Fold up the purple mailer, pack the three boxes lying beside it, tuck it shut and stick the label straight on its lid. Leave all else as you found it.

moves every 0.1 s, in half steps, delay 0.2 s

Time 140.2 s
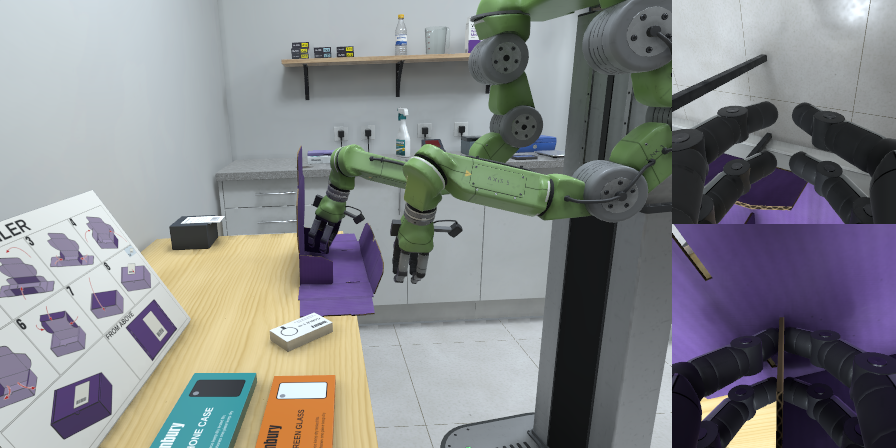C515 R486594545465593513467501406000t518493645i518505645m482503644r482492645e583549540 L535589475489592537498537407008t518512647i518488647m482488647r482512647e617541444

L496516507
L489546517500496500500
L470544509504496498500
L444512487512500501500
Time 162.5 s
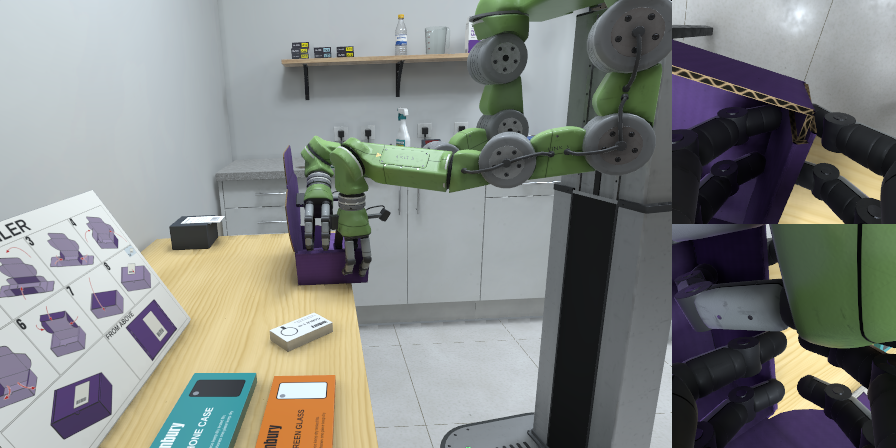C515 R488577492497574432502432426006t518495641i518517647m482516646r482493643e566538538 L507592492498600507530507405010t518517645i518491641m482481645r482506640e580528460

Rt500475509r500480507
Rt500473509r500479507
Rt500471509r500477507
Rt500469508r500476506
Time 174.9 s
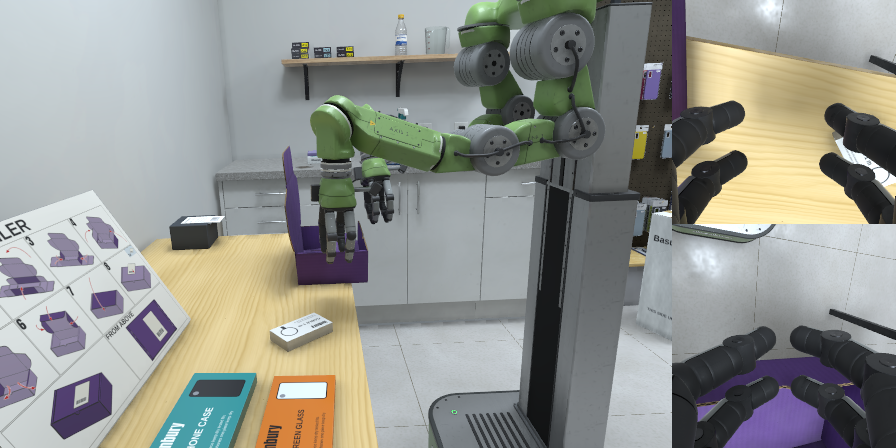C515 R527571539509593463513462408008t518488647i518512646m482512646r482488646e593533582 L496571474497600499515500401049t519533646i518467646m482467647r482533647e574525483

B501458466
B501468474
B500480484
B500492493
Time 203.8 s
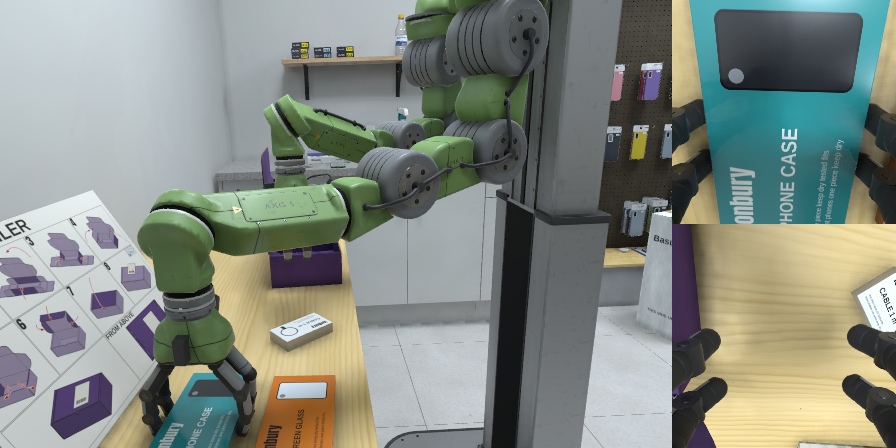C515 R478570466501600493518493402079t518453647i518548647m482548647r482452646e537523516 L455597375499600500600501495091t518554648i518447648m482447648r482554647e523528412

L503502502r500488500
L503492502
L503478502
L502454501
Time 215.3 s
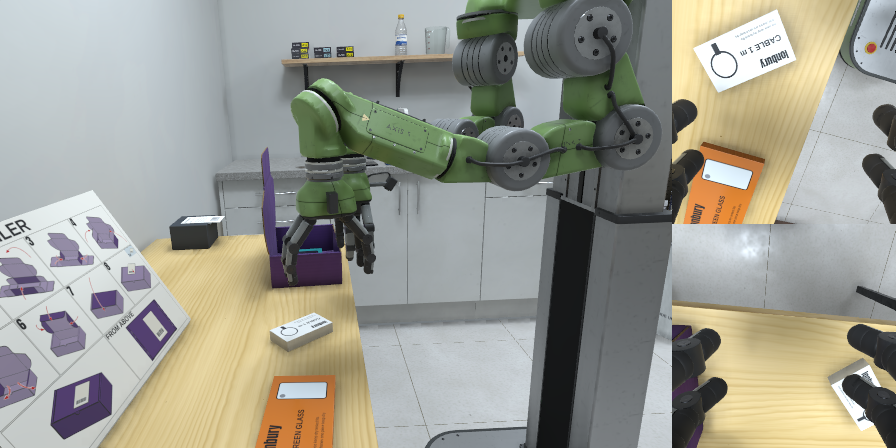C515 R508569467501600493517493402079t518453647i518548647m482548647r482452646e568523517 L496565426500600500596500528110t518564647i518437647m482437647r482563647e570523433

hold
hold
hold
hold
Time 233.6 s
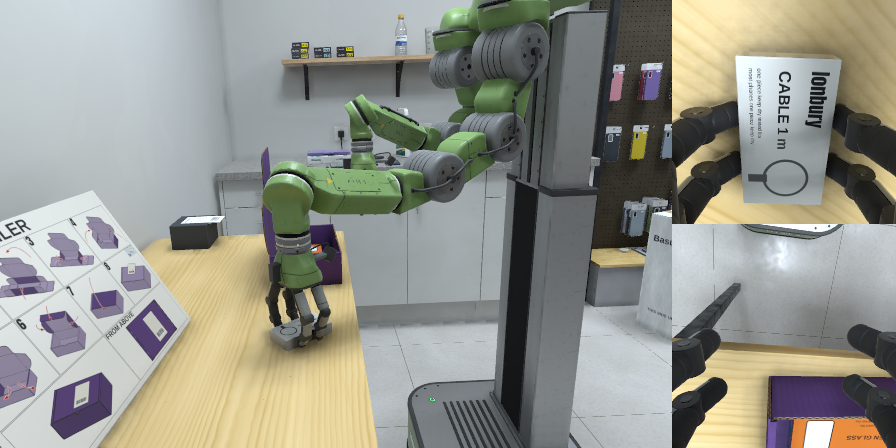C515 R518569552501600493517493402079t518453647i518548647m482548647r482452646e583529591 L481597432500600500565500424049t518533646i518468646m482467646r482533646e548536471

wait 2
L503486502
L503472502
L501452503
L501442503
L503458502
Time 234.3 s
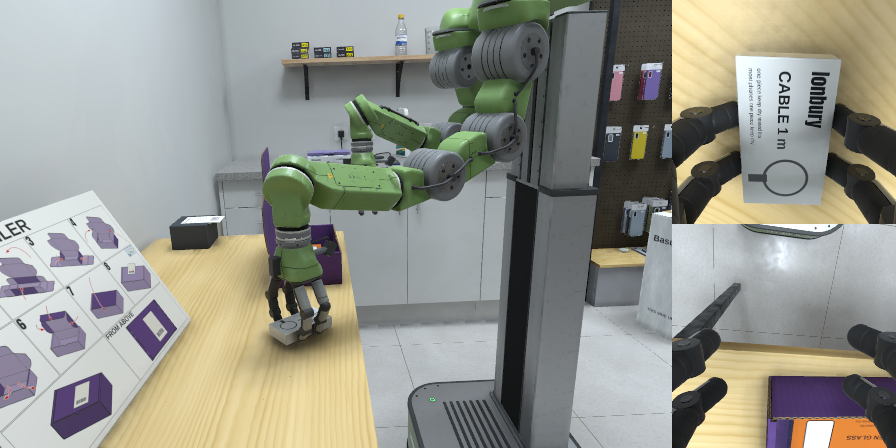C515 R517570552501600493517493402079t518453647i518548647m482548647r482452646e583529591 L481591432500600500565500424049t518533646i518468646m482467646r482533646e548534471

hold
hold
hold
L499480540500508500500
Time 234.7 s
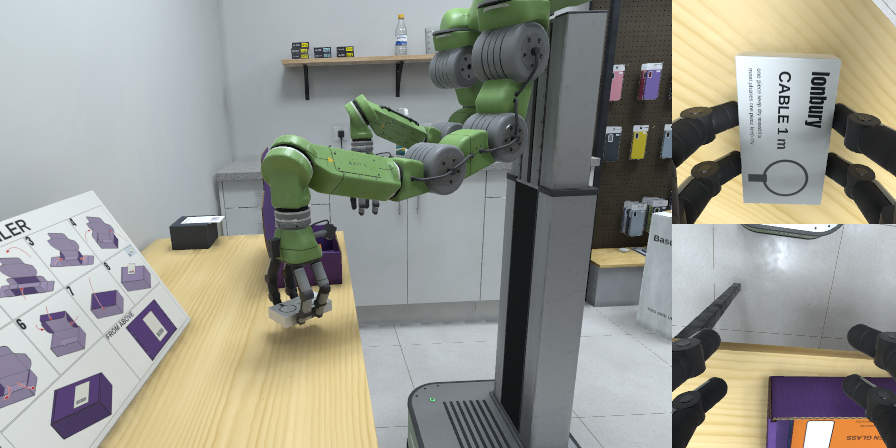C515 R518569552501600493517493402079t518453647i518548647m482548647r482452646e583529591 L481586432500600500565500424049t518533646i518468646m482467646r482533646e548532471

L499464584500516500500
L502460602500520500500
L502462605500522500500
L502466605501522498500
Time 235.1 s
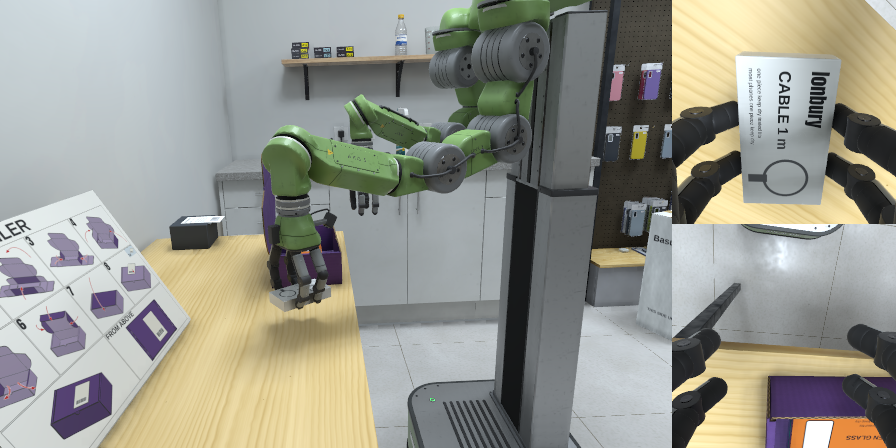C515 R517570552501600493517493402079t518453647i518548647m482548647r482452646e583529591 L481582443500600500559500419049t518533646i518468646m482467646r482533646e549532475

L502472602501520498500
L502476602501520498500
L502478605501522498500
L501480607501522498500
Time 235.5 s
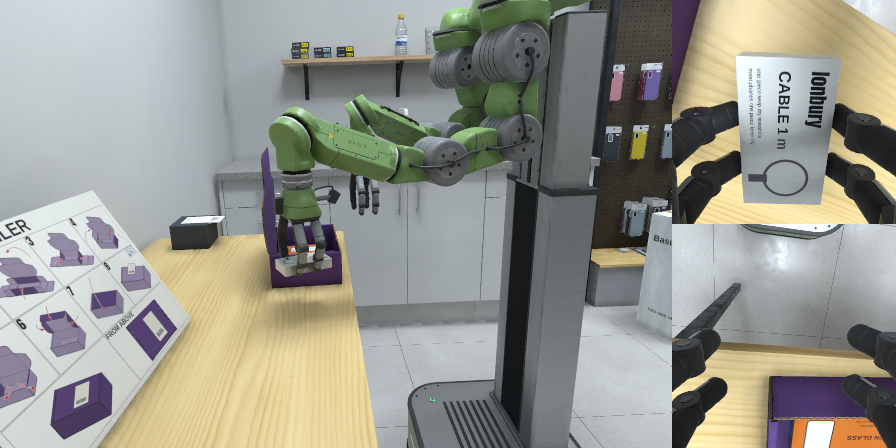C515 R517570552501600493517493402079t518453647i518548647m482548647r482452646e583529591 L481574467500600499544499410049t518533646i518468646m482467646r482533646e554530486

L501484607503522499500
L501488607502522501500
L501492607500522500500
L502496605501520498500
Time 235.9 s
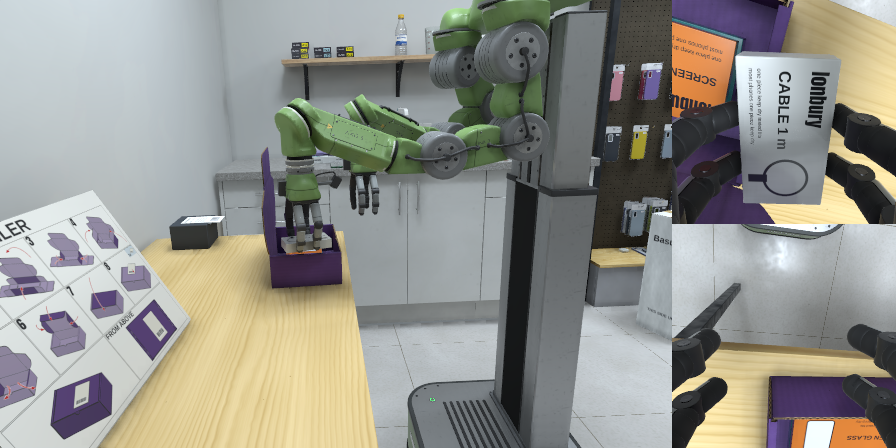C515 R518570552501600493517493402079t518453647i518548647m482548647r482452646e583529591 L481571490499600499529499404049t518533646i518468646m482467646r482533646e556528494

L500498604503520499500
L500502604502522501500
L500510597500520500500
L496532560501512498500
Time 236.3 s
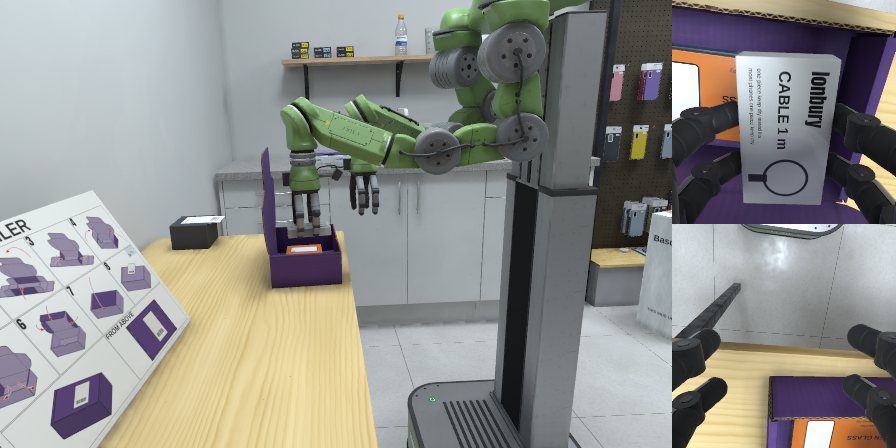C515 R517570552501600493517493402079t518453647i518548647m482548647r482452646e583529591 L481571513500600499514499401049t518533646i518468646m482467646r482533646e555527501

L489554519
L487566498
L487564494
L492548494501500503500
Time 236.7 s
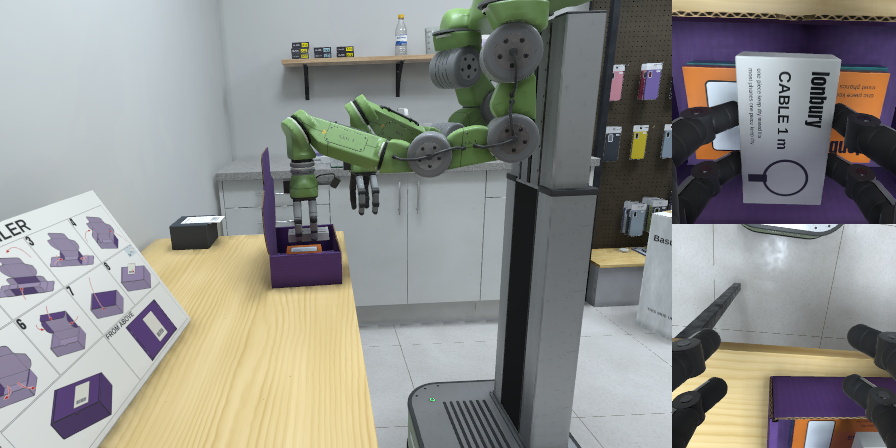C515 R518569553501600493517493402079t518453647i518548647m482548647r482452646e583529591 L479579521501600499508499400049t518533646i518468646m482467646r482533646e553529504

L495526497
L498514499
L500506500t500494499i500510498m500510498r500490498
Lt500498500i500503500m500503500r500496500
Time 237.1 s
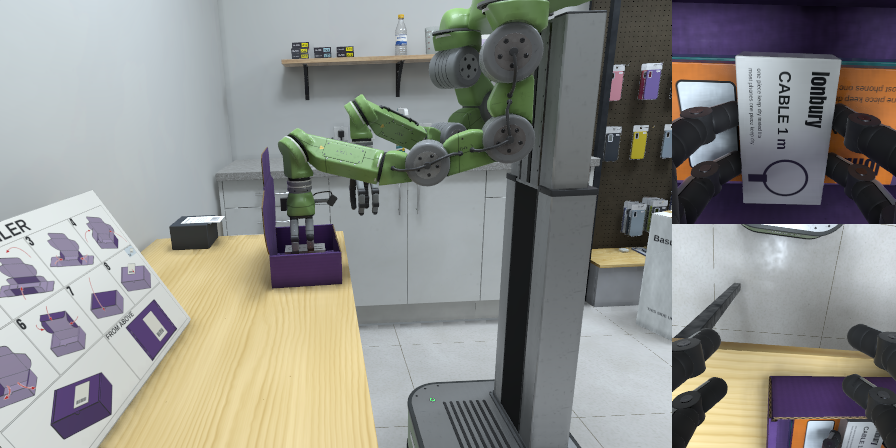C515 R518569552501600493517493402079t518453647i518548647m482548647r482452646e583529591 L477589520500600499508499400049t518533646i518468646m482468646r482533646e552534504

L503504499t500501500i500499500m500499500r500501500
Lt500501500i500498500m500499500r500501500
Lt500502500i500498500m500498500r500502500
Lt500502500i500498500m500498500r500502500
Lt500504500i500495500m500495500r500505500
Li500494500m500494500r500505500
Li500493501m500493501r500506500
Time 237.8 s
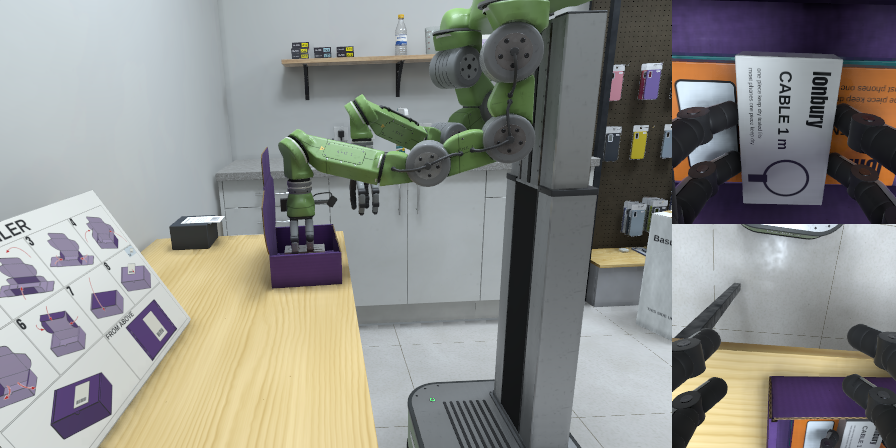C515 R518570553501600493517493402079t518453647i518548647m482548647r482452646e583529591 L477589520500600499508500400054t518536646i518466646m482465646r482535646e552534504

Li500494501
Li500495501m500495501r500504500
Lr500499500
L503500499
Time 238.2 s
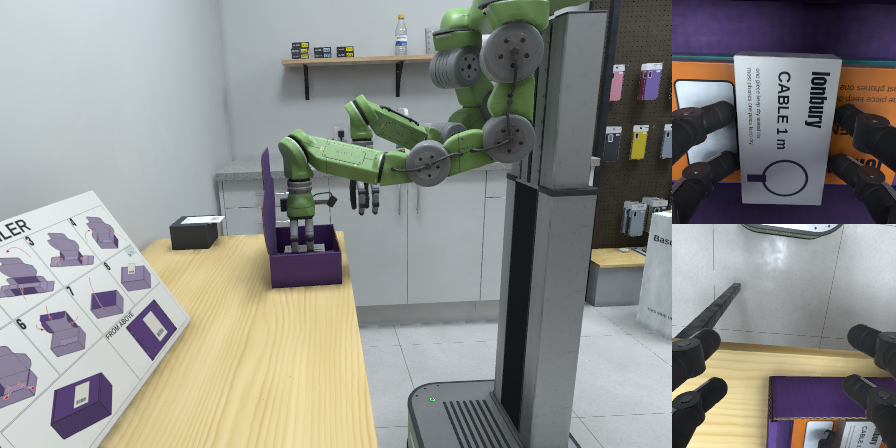C515 R518569552501600493517493402079t518453647i518548647m482548647r482452646e583529591 L477589520500600500508500400062t518539646i518461646m482461647r482541646e552534504

L503480499
R498496496500498500500t500503500i500497500m500497500r500503500 L504454501
R482482481502488504500t500509500i500492500m500492500r500509500 L511432502i500501500m500502500
R465466462503476507500t500512500i500488500m500488500r500512500 L518426495501500503500t500497500i500502500r500497500
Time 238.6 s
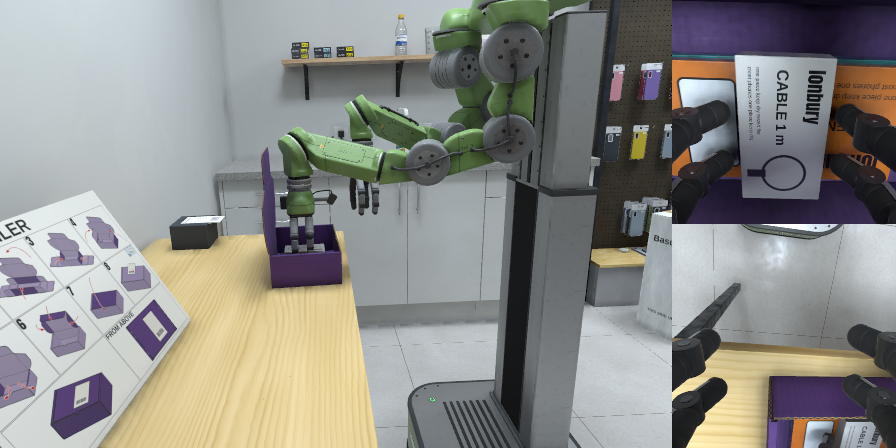C515 R517569552501600493518493402078t518453647i518548647m482547647r482453646e582528591 L477584520500600500508500400065t518539646i518458647m482458647r482540646e552532504

R456458454503468509500t500511500i500488500m500488500r500512500 L525446466504502512500t500492500i500508500m500508500r500492500
R455456453503468509500t500511500i500488500m500488500r500512500 L532474437507504522500t500488500i500512500m500512500r500488500
R456456451506470509500t500502500i500497500m500497500r500503500 L537488431508506527500t500489500i500512500m500512500r500488500
R456456451506470509500t500506499i500491499m500491499r500509499 L536490440508506532500t500495500i500511500m500511500r500495500
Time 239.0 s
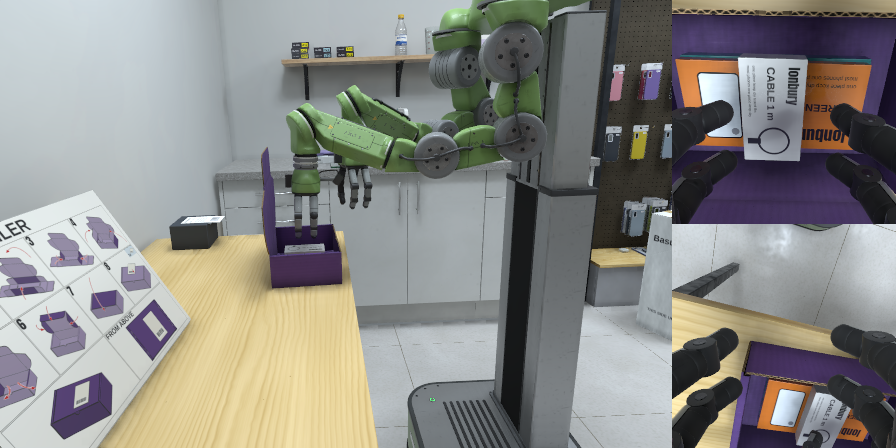C515 R508562544497600495538497408051t518467647i518534647m482534647r482466647e572525584 L481573514490600502507503400052t518532647i518464647m482464647r482533647e561532500

R455458453506468509500t500503500i500496500m500496500r500504500 L534490453508506532500t500497500i500506500m500506500r500495500
R455458456504468508500t500503499i500496499m500496499 L533490469506506531500t500498500i500503499m500503499
R454458457504470508500t500507498i500492498m500492498r500508498 L530490484506504531500t500494499i500507498m500507498r500491498
R452458456506470509500t501500500i500500501m500500501r500500501 L529490496506504531500t500499500i500501500m500501500r500499500
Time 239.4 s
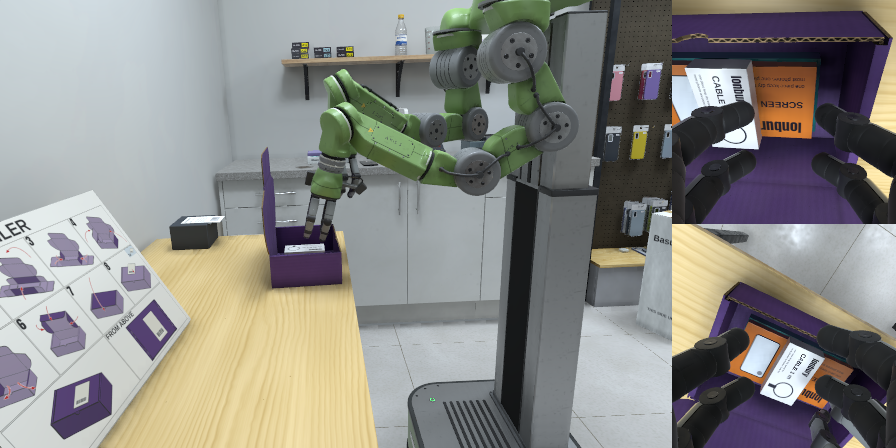C515 R498552533492600499559504419041t518472646i518528646m482528646r482472646e561519575 L488571503468594509500510401036t518526647i518474647m482474647r482526647e580540496

R453458454506470509500t500499501i500501501m500501501r500499501 L528490509506506531500
R458460458506472509500 L527492521506506531500
R476476474504482505500 L527492535505504532500m500499500
R493492493i500501500m500501500e498484496 L525490541506504531500t500501500
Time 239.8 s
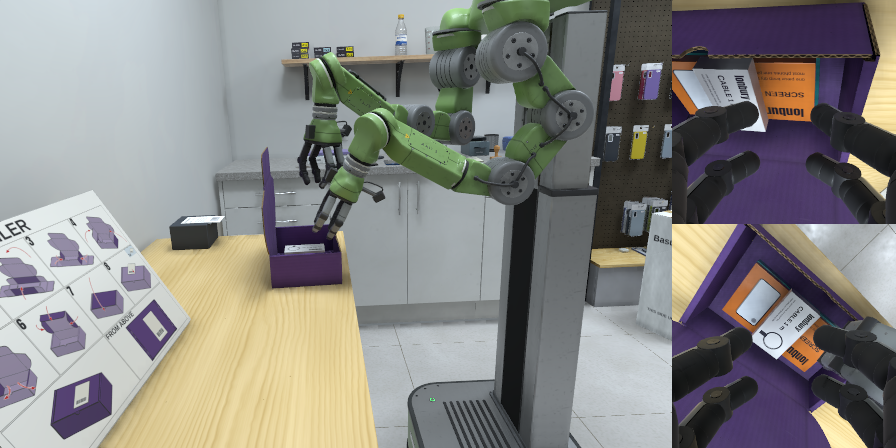C515 R487544523487599502575511434039t518472646i518527647m482527647r482473647e551513565 L493569505448584515494514401033t518524646i518475647m482476647r482524646e597545496

L516492530504504519500
R504498505
R502500504499500502500
hold
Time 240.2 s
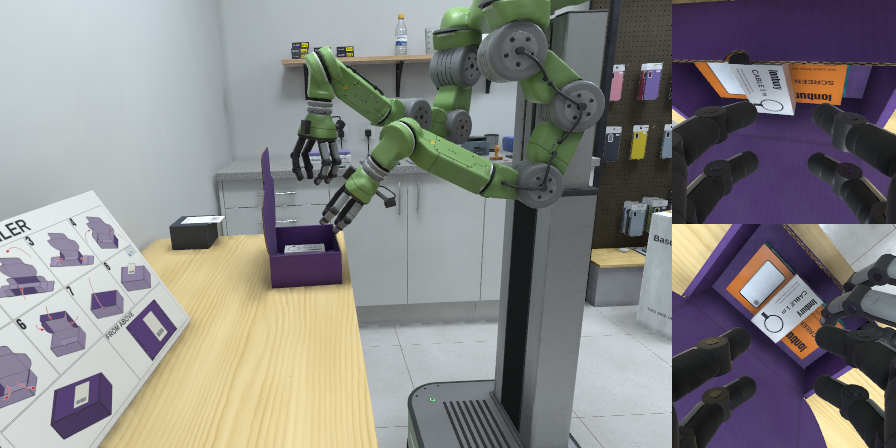C515 R486543522487599502576512436040t518472647i518528647m482528647r482473647e550511565 L496567510436575519489515402034t518525646i518475647m482475647r482524646e608546495

hold
R503498499
hold
L504498501
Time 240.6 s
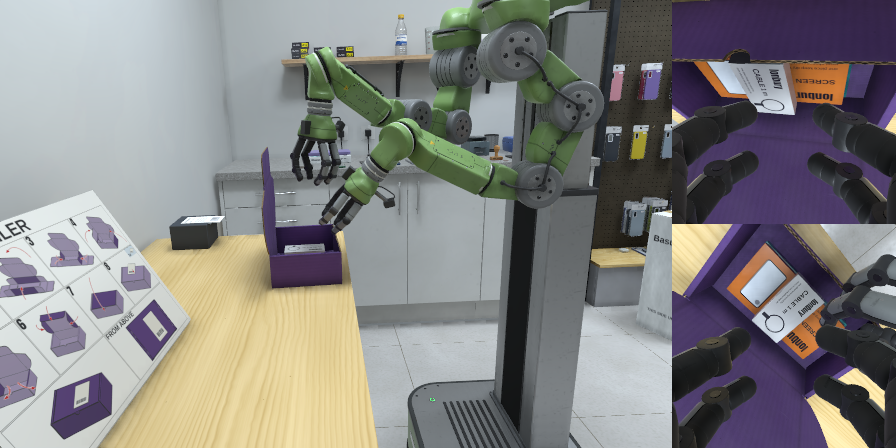C515 R486543522486599502576512436040t518472647i518528647m482528647r482473647e550511565 L496567510437575519489515402034t518525646i518475647m482475647r482524646e608546495

L504498501
hold
hold
B500501500
B496509504
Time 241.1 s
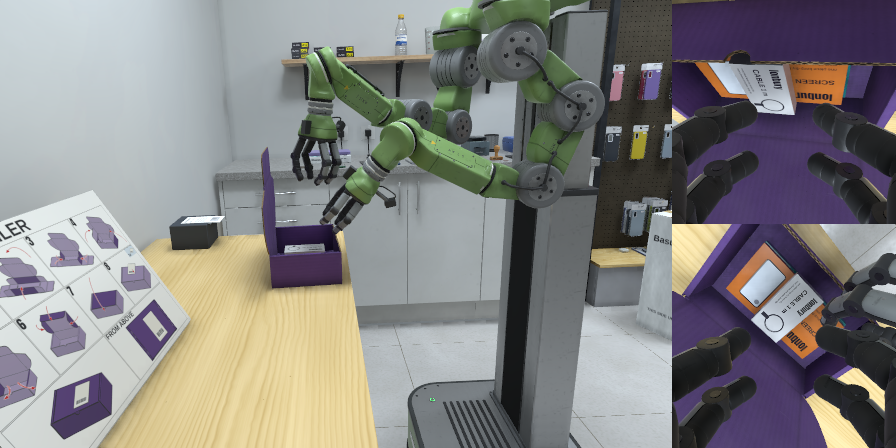C515 R486543522486599502576512436040t518472647i518528647m482528647r482473647e550511565 L496567510437575519489516402034t518525646i518475647m482475647r482524646e608546495

B490521510
B485532515
B484536516
B486530513
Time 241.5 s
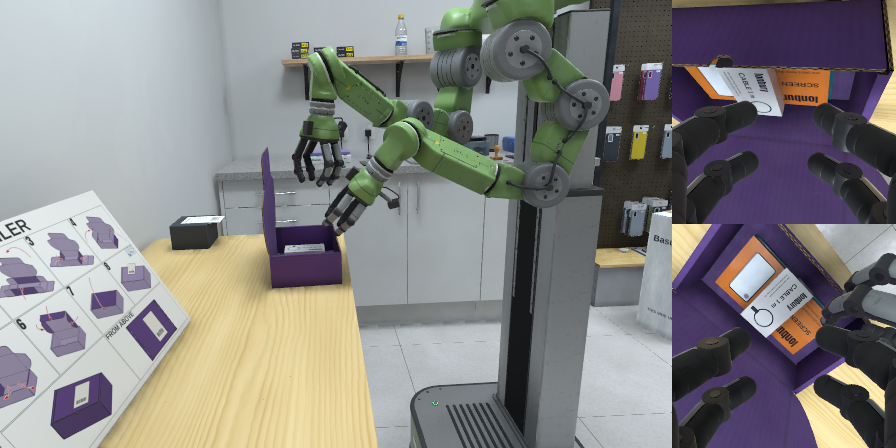C515 R488543516486599501577511438040t518472647i518528647m482528647r482473647e552511560 L499567504437575517491515401034t518525646i518475647m482475647r482524646e611546491

B492515507
L496500514
hold
hold
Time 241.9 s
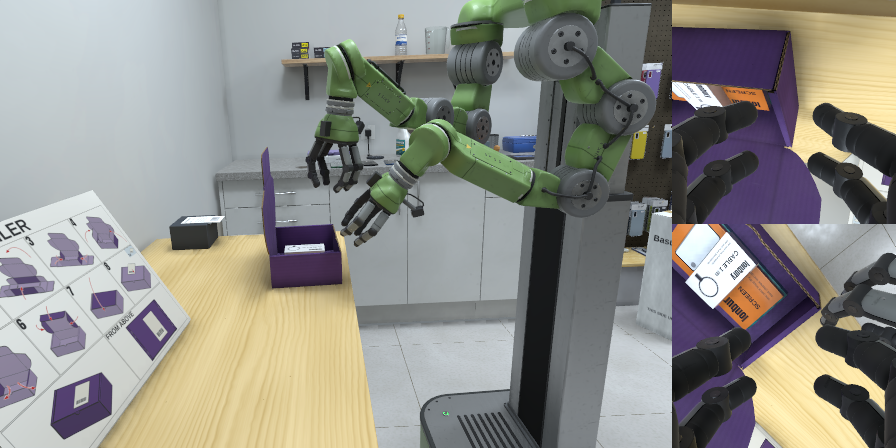C515 R497542497485599502579513441040t518472647i518528647m482528647r482473647e558511546 L508567485435574516494517402034t518525646i518475647m482475647r482525646e619546479

hold
hold
hold
hold
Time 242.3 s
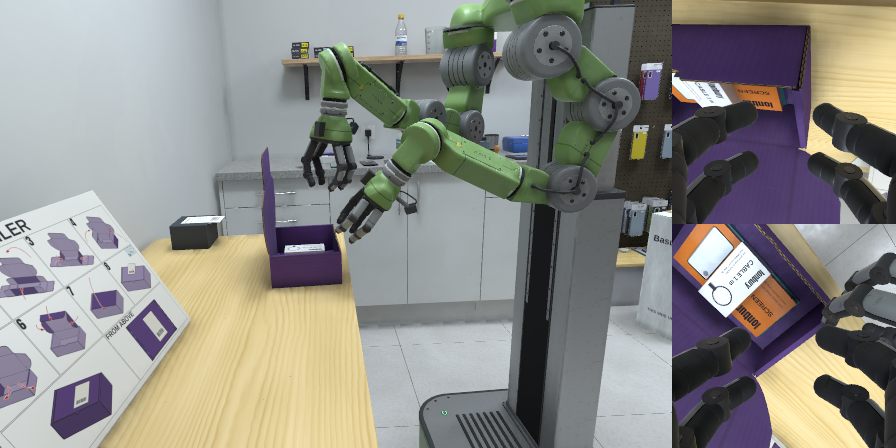C515 R494543503486599501579511440040t518472647i518528647m482528647r482473647e557511547 L505567491436575515494515401034t518525646i518475647m482475647r482525646e619546480

hold
hold
R476470518501488503500e487476501 L475514505
R457440524502474504500 L452528499
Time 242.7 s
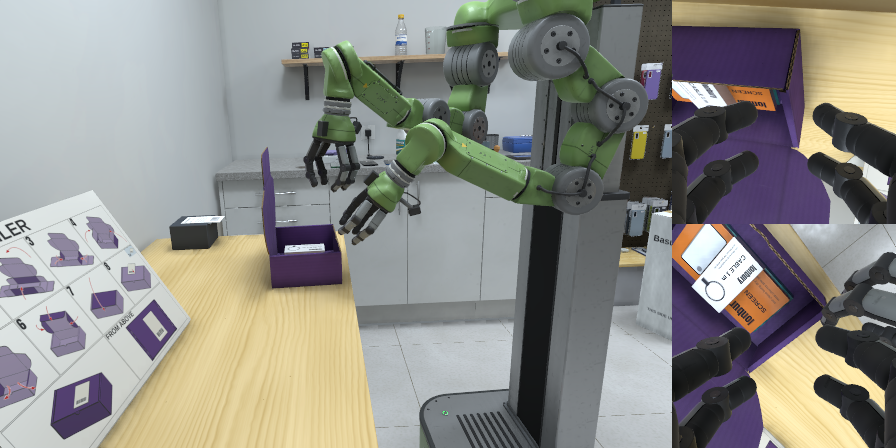C515 R495543500486599501579512440040t518472647i518528647m482528647r482473647e558511546 L506567489436575516494516401034t518525646i518475647m482475647r482525646e619546479

R448432528504468505500 L443534495
R445440528504468505500 L447532493
R445442528503468507500 L469518496
R448448530504470508500 L490504501
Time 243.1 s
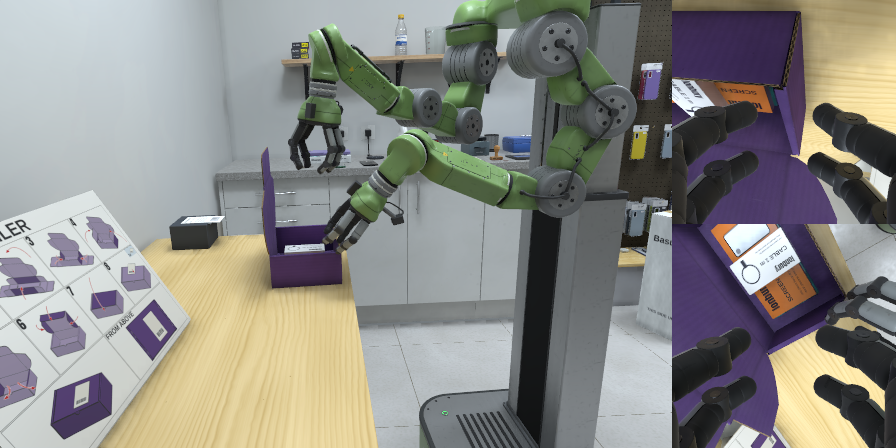C515 R484530506483599500590516459040t518472647i518528647m482528647r482473647e551503547 L495574488436575516494516401034t518525646i518475647m482475647r482525646e609548480

R450454532504470508500
R447462532504470508500
R446470531504468508500 L503498502
R445476528506468506500
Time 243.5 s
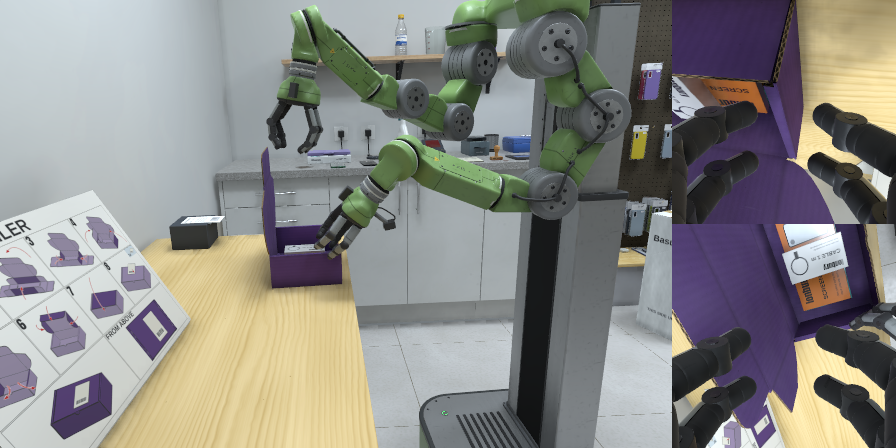C515 R472520513478598499596521481040t518472647i518528647m482528647r482473647e542498547 L493575488436575515494515401034t518525646i518475647m482475647r482525646e608548480

R445482528507470507500
R449488529506472509500
R471494519503482507500
hold
